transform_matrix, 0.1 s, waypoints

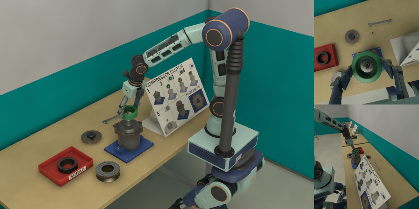R 384 261 218, 29 -1 -96, -1 -100 0, 91. Base. Camera -790 1428 1259, 55 -65 -52, -76 -65 1
matrix: 0.958 -0.005 0.286 0.384 -0.004 -1.000 -0.006 0.261 0.286 0.004 -0.958 0.218; gripper: 0.091
base: 0.000 0.000 0.000

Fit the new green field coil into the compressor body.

matrix: 0.958 -0.012 0.287 0.385 -0.012 -1.000 -0.001 0.261 0.287 -0.002 -0.958 0.189; gripper: 0.080
